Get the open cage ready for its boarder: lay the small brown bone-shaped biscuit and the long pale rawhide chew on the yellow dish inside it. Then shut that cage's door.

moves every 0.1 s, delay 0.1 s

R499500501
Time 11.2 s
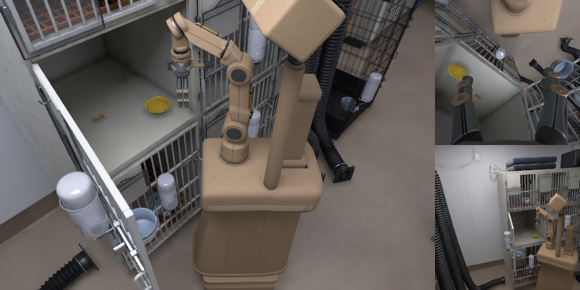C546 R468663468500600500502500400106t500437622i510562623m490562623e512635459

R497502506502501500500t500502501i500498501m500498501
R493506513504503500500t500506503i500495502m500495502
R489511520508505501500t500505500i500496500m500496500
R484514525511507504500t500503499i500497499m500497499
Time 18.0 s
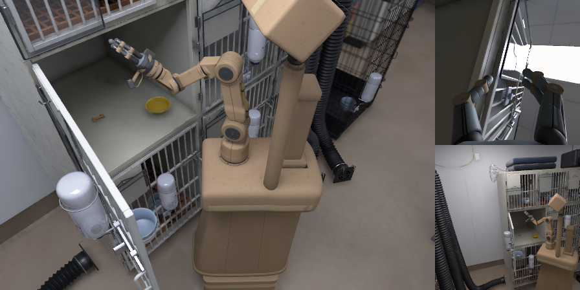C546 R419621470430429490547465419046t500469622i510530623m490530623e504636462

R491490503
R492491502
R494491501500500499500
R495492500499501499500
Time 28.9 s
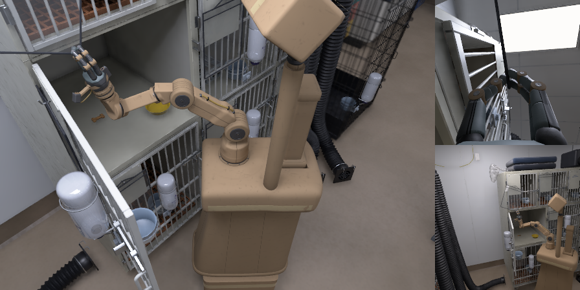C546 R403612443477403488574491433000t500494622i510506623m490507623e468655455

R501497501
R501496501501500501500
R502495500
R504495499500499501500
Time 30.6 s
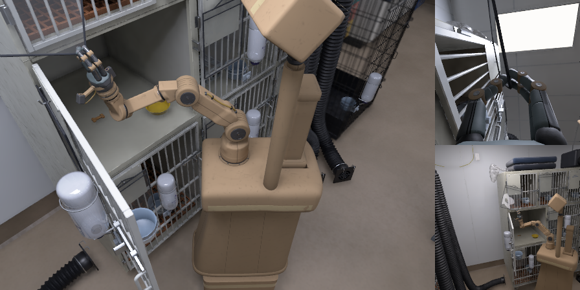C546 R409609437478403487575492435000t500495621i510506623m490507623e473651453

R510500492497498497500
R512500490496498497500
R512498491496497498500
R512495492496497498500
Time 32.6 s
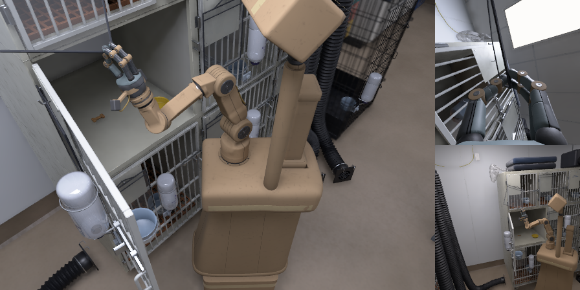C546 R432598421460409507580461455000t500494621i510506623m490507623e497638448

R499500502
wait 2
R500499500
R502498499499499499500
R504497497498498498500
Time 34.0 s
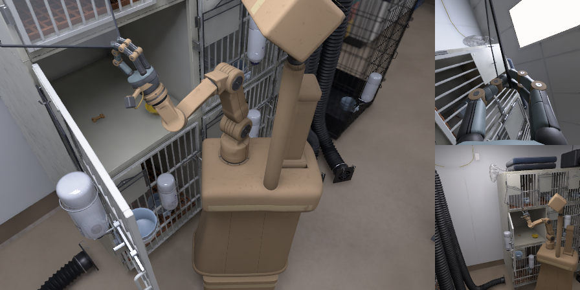C546 R441591415449415512579448467000t500494621i510506623m490507623e504636450

R510488498496497497500
R509488499497497497500
R510488500497497497500
R510489501497496497500
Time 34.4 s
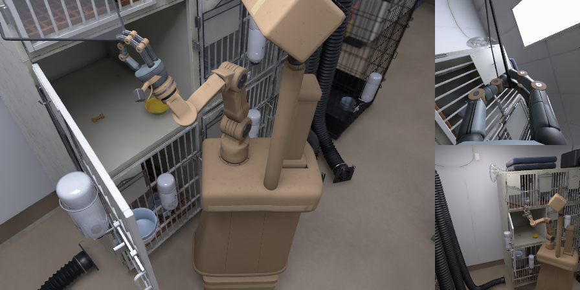C546 R446585414444418514577443474000t500494621i510506623m490507623e506636451

R509489501497496497500
R508489501497497497500
R507491501497498498500
R504494501498499499500
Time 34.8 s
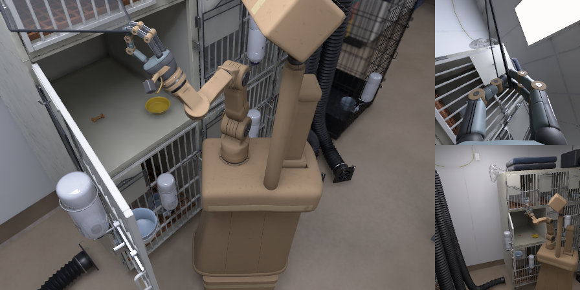C546 R450581414440422515576438480000t500494621i510506623m490507623e508636452

R502496502499499499500
hold
hold
hold
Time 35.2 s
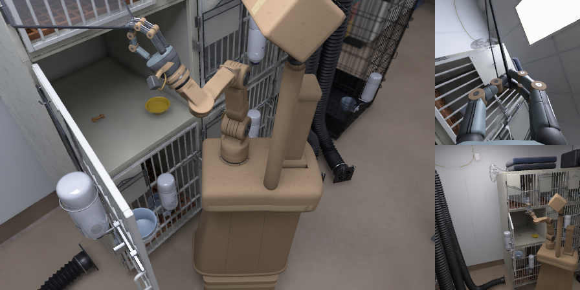C546 R451580414439422515575437481000t500494621i510506623m490507623e508636452

hold
hold
R498500501t500518490i500479488m500479488
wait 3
R498500501500500501500
R498500501500500502500
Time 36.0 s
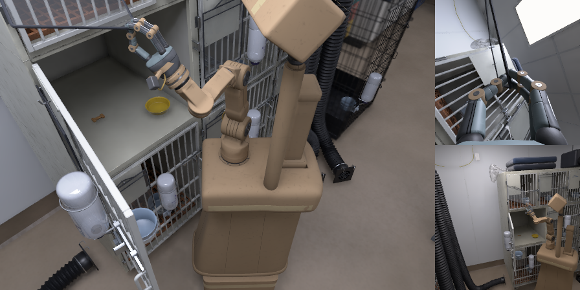C546 R451580413439422515576437481000t500494621i510506623m490507623e508636452

R498501501500500503500
R499501501501500503500
R499500501501500503500
R500500501501500503500
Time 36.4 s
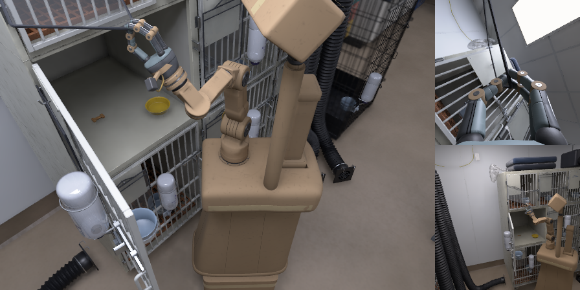C546 R450580413443419515578441481000t500494621i510506623m490507623e507636452

hold
R500500501500500501500
R500500501500500501500
hold
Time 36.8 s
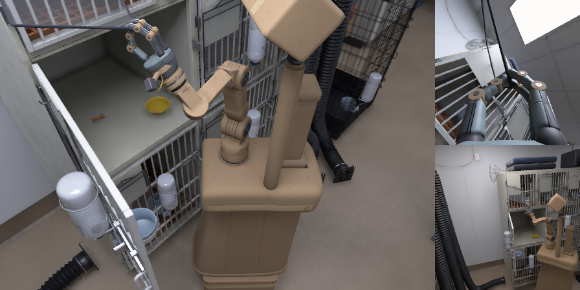C546 R450580413444418514579442480000t500494621i510506623m490507623e507636452

hold
R500501501500500501500
R499501501501500503500
R499500501501500504500
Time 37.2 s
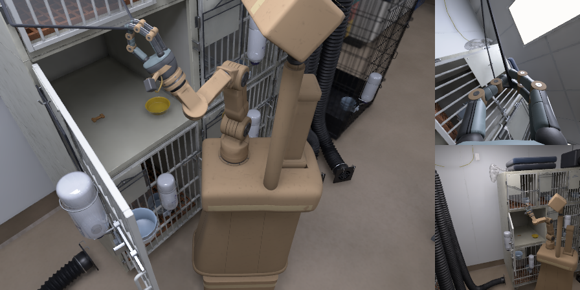C546 R450580413446417514580444480000t500494621i510507623m490507623e507636451

R500500501501500504500
R500500502501500505500
R500501502501500505500
R499501501501500503500i500478486
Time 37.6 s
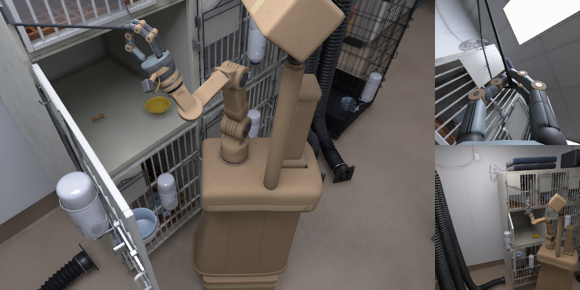C546 R450580413451414512584450479000t500494621i510507623m490507623e506636451

R500500501501500502500
hold
R500500502500500501500
hold
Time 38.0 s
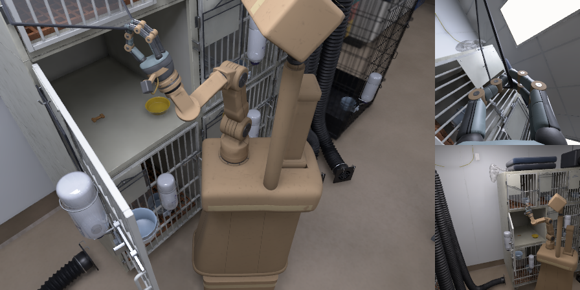C546 R450580413453413512585451479000t500494621i510507623m490507623e506636451

R500500501
hold
R500500501500500501500
R500500501500500503500
R499500501501500504500
R499501501502500505500
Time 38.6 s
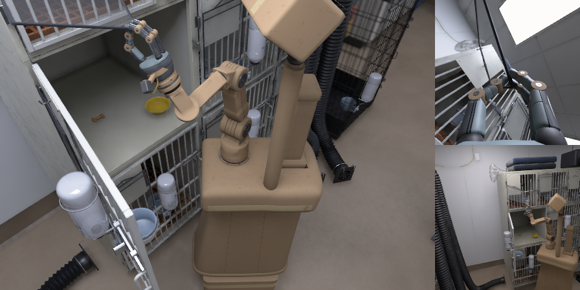C546 R450580413456411511586454479000t500494621i510507623m490507623e506636451

R500501502501500505500t500517491
R500500502501500504500
R500500501501500503500
R500500501500500503500
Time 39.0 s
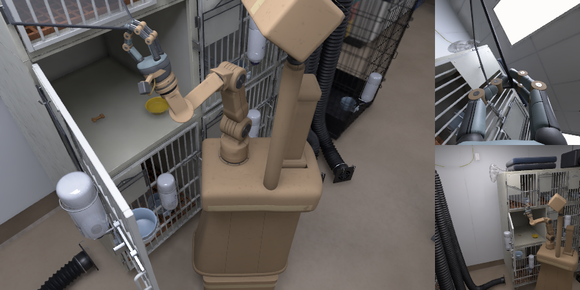C546 R450580413460409510589459478000t500494621i510507623m490507623e505636450

hold
R500500501
hold
hold
R500500501501500502500
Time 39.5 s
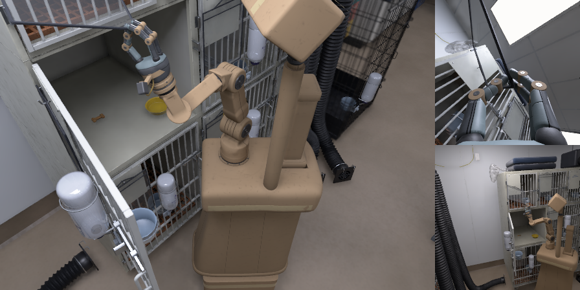C546 R450580413462408510589461478000t500495621i510507623m490507623e504636450

R500500501501500503500
R500500501501501504500
R500500501501500504500t500516492i500476485
R500500502501500505500
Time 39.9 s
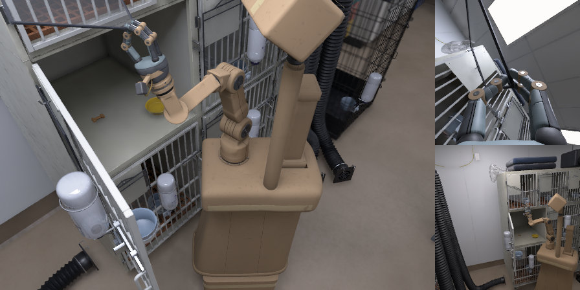C546 R450580413466406509591465478000t500495621i510507623m490507623e503637449

R500500502501500505500
R500500501501500504500
R500500501
hold
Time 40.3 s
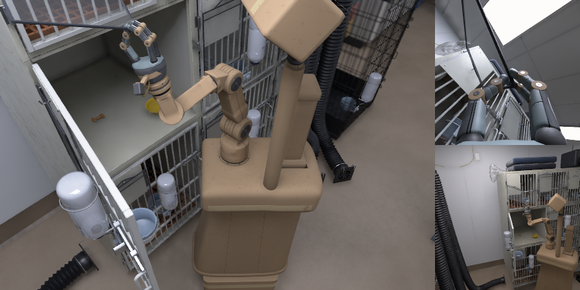C546 R450580413471405508593470477000t500495621i510508624m490508624e502637449

hold
R499502503501500501500
R498504504502501501500
R496507507503501501500
R494510509504501500500
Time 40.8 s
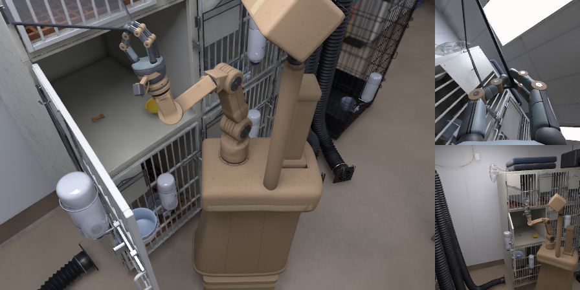C546 R449582414471404506593470476000t500495621i510508624m490508624e502637450

R492512511505501499500
R490513513506501498500
R489514515506501498500
R489514515505502498500t500515493i500475483m500478486
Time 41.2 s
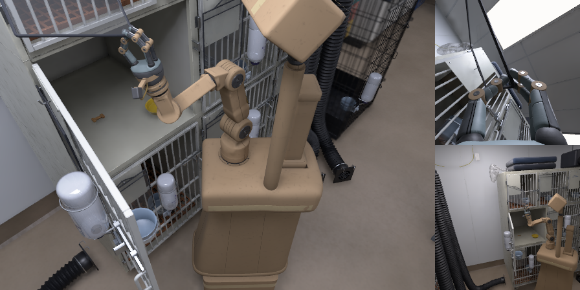C546 R446587418469405498592471472000t500495621i510507624m490508623e505636454

R489514515505502497500
R489513514505502496500
R489512515505503496500
R489512516505503496500
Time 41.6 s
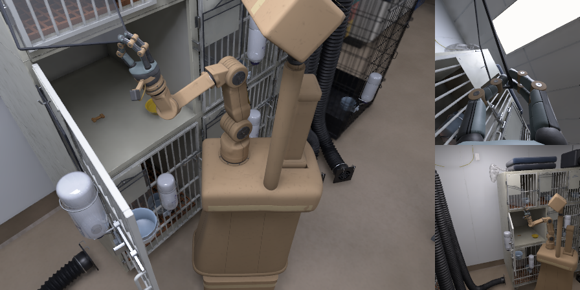C546 R441593424464407492589469467000t500494622i510506623m490507623e506635456

R489512517505503495500t500517492i500478486m500479488
R490511517505504494500t500519490i500480488m500481489
R490511517505504495500t500521488i500482489m500483490
R489510518505504496500
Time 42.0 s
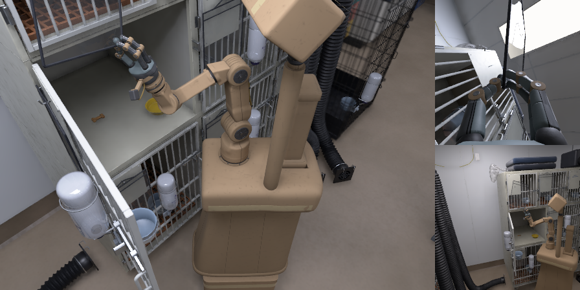C546 R437599432456411485584465459000t500491623i510503621m490504621e509635459

R489509518505503497500
R490509519506502499500
R490509519506502500500
R490508519506503500500
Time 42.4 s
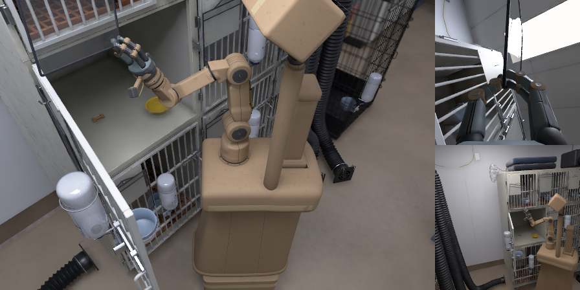C546 R433603438454414479582467453000t500491623i510503621m490504621e508635459

R490508520506503500500t500523487i500483490m500484491
R490508520506503500500
R490507520506503500500
R491506521506503500500
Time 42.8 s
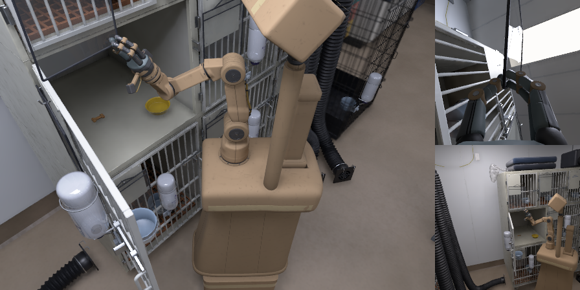C546 R429607446453416473580472447000t500491623i510503621m490504622e505635460

R491506521506503500500
R491505521507504500500i500484491
R491503521507504501500
R492502521506503501500
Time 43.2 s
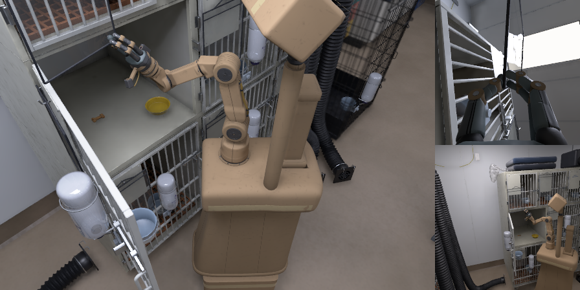C546 R425609455451420466577479440000t500491623i510503621m490504622e500636463

R492502519505503500500
R494501516504503500500
R495501512503502500500
R497500508
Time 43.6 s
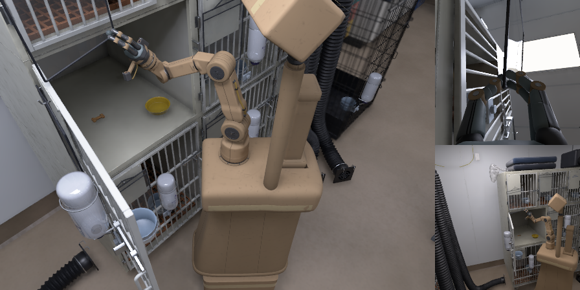C546 R423610462450422462575484435000t500491623i510503621m490504622e497637465

R498500504500501500500t500524486i500485492
hold
hold
hold
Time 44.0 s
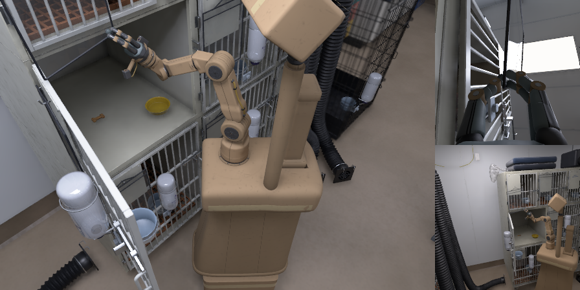C546 R422610463450423461574485434000t500491623i510503621m490504622e497637466

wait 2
Rm500485492
R499499501e501504500
Re502508499
Re502509499
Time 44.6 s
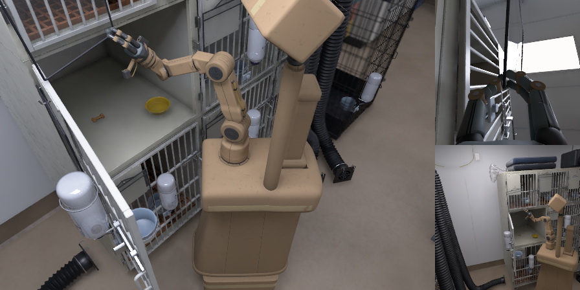C546 R422610463450423461574485434000t500492623i510503621m490505622e498639465

Re502510499
Re503512499
Rt500524485i500486493e503514499
Re503516499
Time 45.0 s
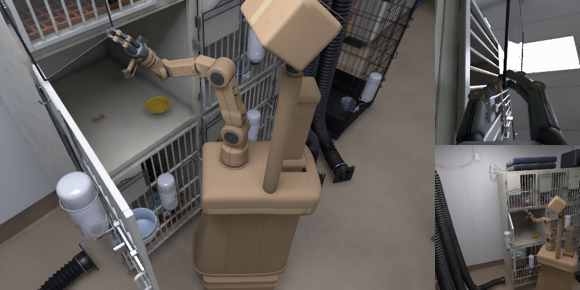C546 R422610463450423461574485434000t500492623i510503621m490505622e499644465

Re502518499
Re502519499
Re501520500
Re500521500
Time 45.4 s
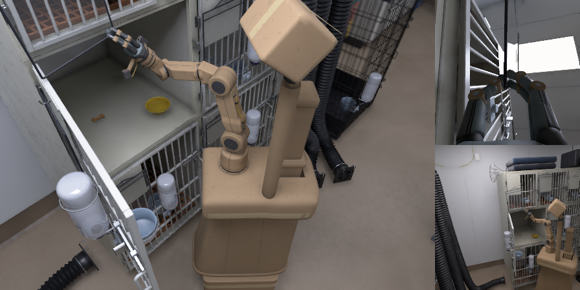C546 R422610463450423461574485434000t500492623i510504621m490505622e499652465

Re499521500
Re499521501
Re498521501
R499500502e497521501
